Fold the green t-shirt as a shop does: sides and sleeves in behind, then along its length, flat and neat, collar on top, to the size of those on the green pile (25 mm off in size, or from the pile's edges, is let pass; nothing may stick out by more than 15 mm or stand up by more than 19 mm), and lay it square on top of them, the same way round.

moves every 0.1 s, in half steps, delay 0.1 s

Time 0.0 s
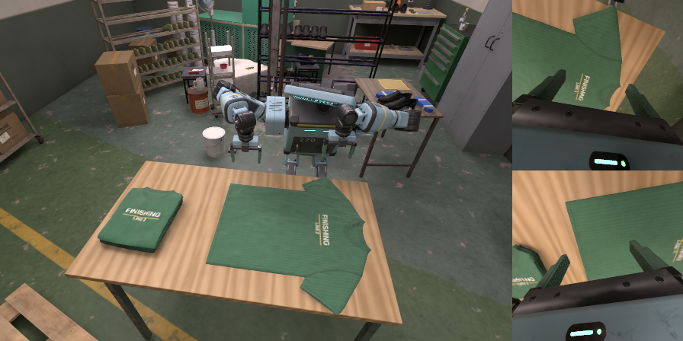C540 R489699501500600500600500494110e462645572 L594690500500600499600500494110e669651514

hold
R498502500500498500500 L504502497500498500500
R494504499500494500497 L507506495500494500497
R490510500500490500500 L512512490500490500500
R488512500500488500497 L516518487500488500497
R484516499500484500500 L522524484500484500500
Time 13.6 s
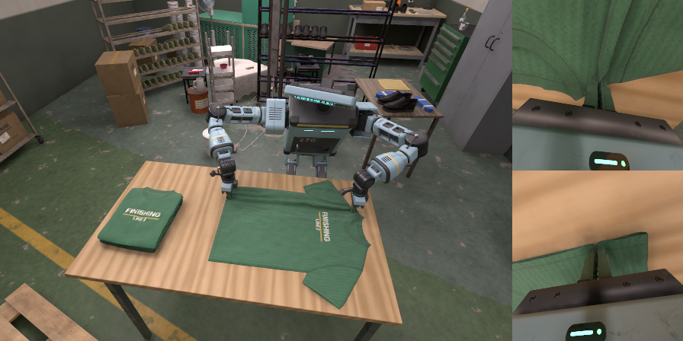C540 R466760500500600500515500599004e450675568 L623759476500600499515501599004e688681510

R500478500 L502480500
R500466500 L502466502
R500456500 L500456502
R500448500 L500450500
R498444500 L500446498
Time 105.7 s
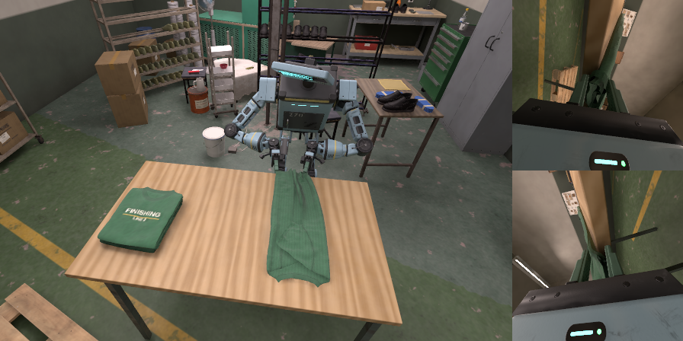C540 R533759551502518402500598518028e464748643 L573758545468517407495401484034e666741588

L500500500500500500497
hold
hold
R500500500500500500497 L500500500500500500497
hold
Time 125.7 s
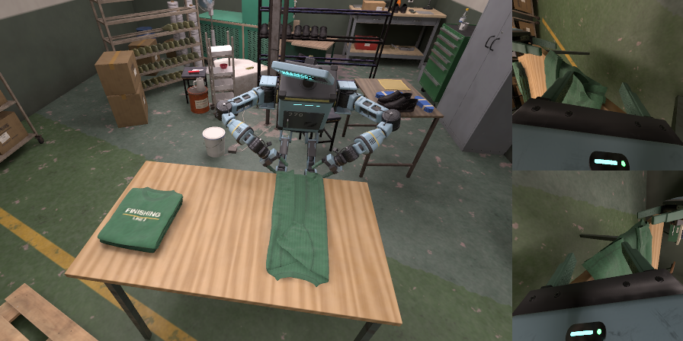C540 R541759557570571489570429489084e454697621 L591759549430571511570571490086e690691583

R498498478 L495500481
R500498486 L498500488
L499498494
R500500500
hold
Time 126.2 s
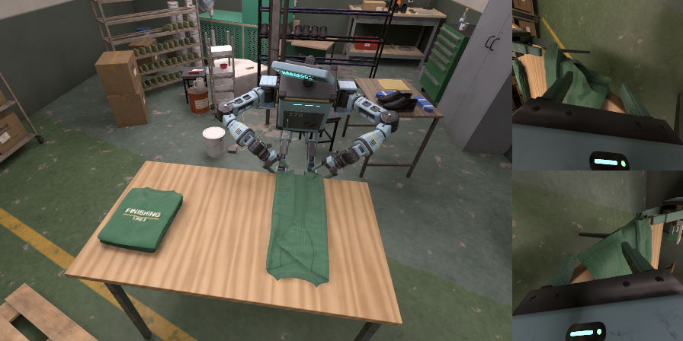C540 R541759553570571489570429489084e456698618 L590759545430571511570571490086e688692582

R498500500500500500494 L500500500500500500494
hold
hold
R500500500500500500494 L500500500500500500494
hold
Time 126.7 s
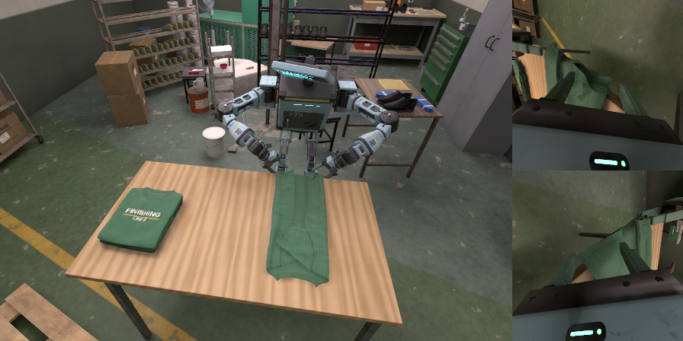C540 R541759553570571489570429489072e456698618 L590758545430571511570571490074e688692581

R500500500500500500494 L500500500500500500494
hold
R500500500500500500494 L500500500500500500494
hold
R500500500500500500494 L500500500500500500494
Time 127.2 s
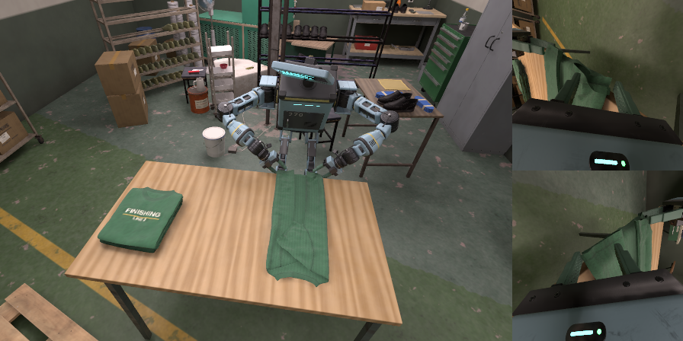C540 R541759553570571489570429489060e456698618 L590758545430571511570571490062e688692581

hold
R500500500500500500496 L500500500500500500495
hold
hold
R500500500500500500494 L500500500500500500494
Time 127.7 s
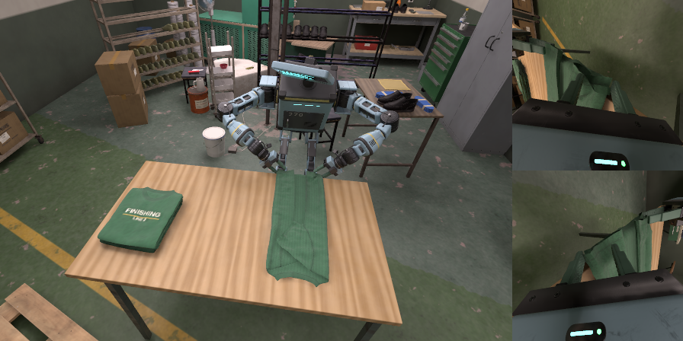C540 R541759553570571489570429489050e456698618 L590758545430571511570571490051e688692581

hold
R500500500500500500494 L500500500500500500494
hold
R500500500500500500494 L500500500500500500494
hold
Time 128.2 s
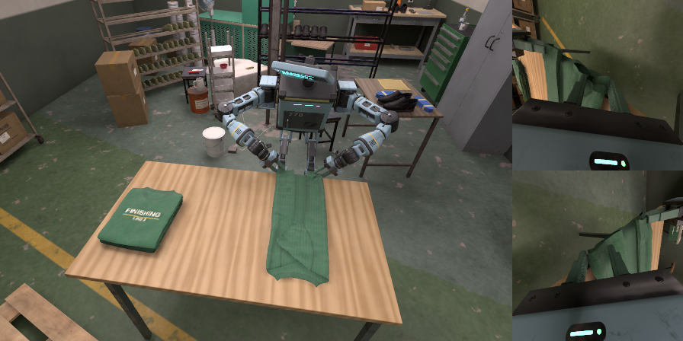C540 R541759553570571489570429489032e456698618 L590758545430571511570571490033e688692581

R500500500500500500494 L500500500500500500494
hold
R500500500500500500494 L500500500500500500494
hold
hold
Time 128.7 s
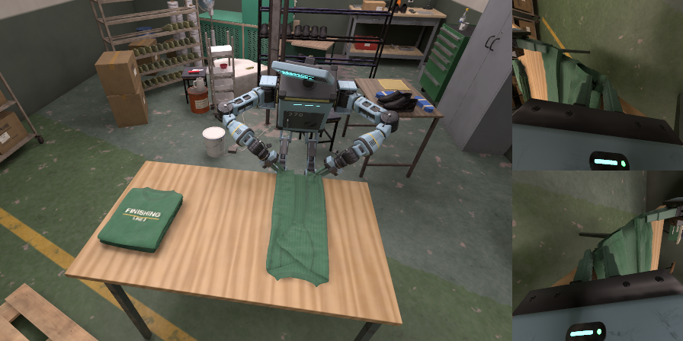C540 R541759553570571489570429489020e456698618 L590758545430571511570571490021e688692581

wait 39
R500500500500500500494 L500500500500500500494
hold
R500500500500500500495
L500500500500500500495
R500500500500500500497
L500502500500500500497
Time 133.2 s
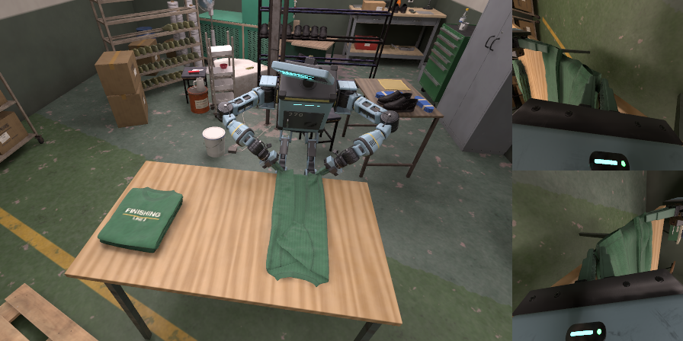C540 R541759553570571489570429489009e456698618 L590758545430571511570571490010e688692582

R500500500500500500497
L500502500500500500497
hold
R500502498500500500504
hold
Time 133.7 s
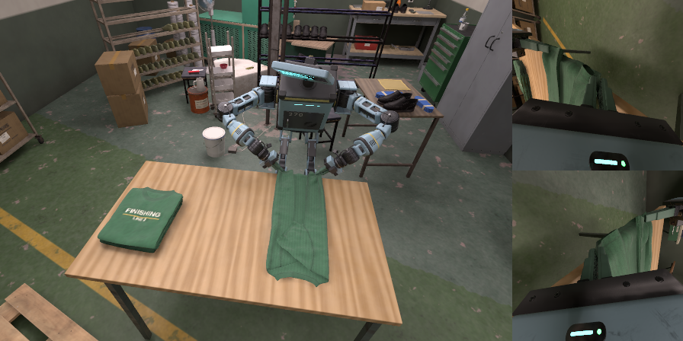C540 R541759554570571489570429489004e456698618 L590758546430570511570571489007e688693582

hold
R500500500
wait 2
R500498500502502498500 L502500500502498500500
R500494502506504497500 L502498500504496501500
R500490502507506495500 L502494502509492503500
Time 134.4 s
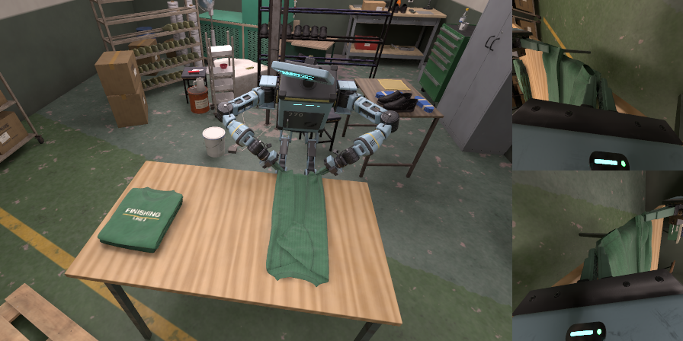C540 R541759554571570489569429488004e456698618 L590758546430570511569571490007e688693582

R499486504509508492500 L503490504511490502500
R499484506510512490500 L503486506513488504500
R499480506512514490500 L505482505515488505500
R499478508514514487500 L505478507518486507500
R499476508514512487500 L504478509518486509500
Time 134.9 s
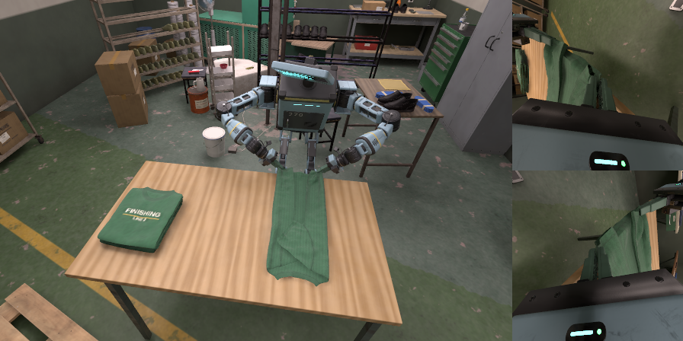C540 R541754555575565488561425474004e454698621 L591754547426566512567574506006e690692583

R500474510516512487500e490492512 L502476510518486509500
R500474510516514485500 L502474510518486509500
R502474510514514485500 L502474510518488509500e514496510
R500472510514512485500 L504474509518488509500
R502472510514510485500 L502474510518488511500
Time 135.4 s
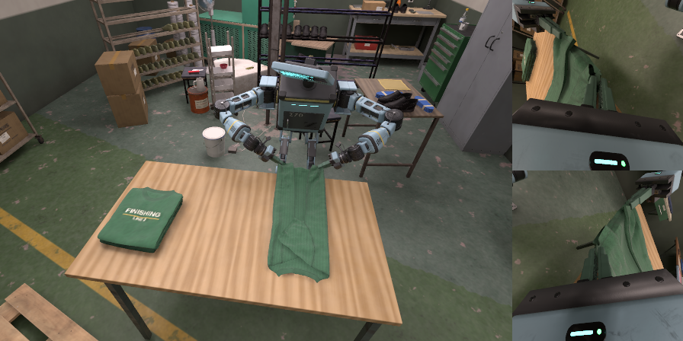C540 R541747558581557487547423457004e451697625 L592747550419557513558577527006e695692586

R502474510513512483500 L502474510518488511500
R500474510515512483500 L502476512518488511500
R500474512513510483500 L502474512518488511500
R502474512513510483500 L502474512519490513500
R502474512513510483500 L502474512519490513500
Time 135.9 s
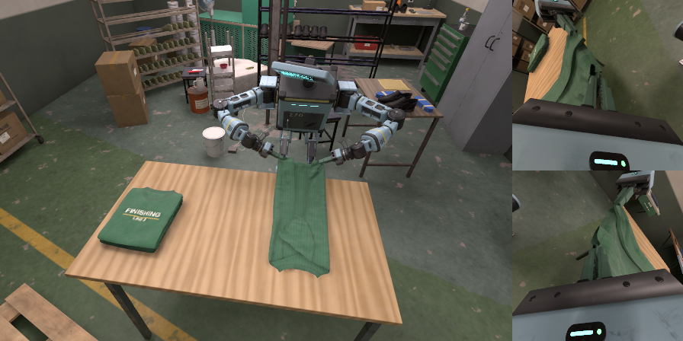C540 R541740561588545485530424442004e448698630 L592740553412546512546576546006e700694590

R500472512513510483500 L502472512519490513500
R500472512513510481500 L502470512517490513500
R502470514513510481500 L502470514519490513500
R502468514513510481500 L502470514519490513500
R503466516513510483500 L502466514519490513500e517496517
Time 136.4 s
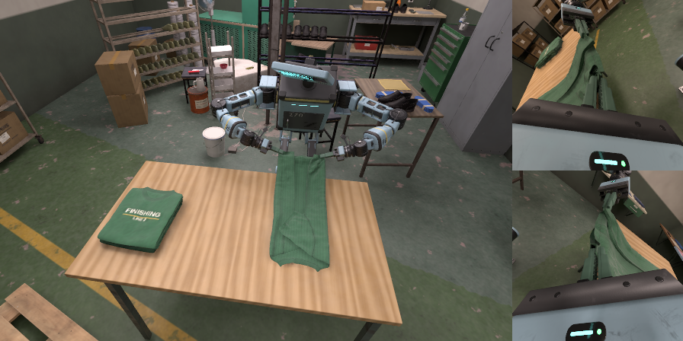C540 R542732564593532482511429431004e445700635 L593732556406533510532571563006e705696595

R501464516515508483500e491496520 L503464516519490513500
R501460518515506481500e491494520 L501460518518492511500
R504458520515506483500 L504456520520494511500
R504454522515508483500 L504452522521494513500
R504448524515506483500 L504448524521494513500
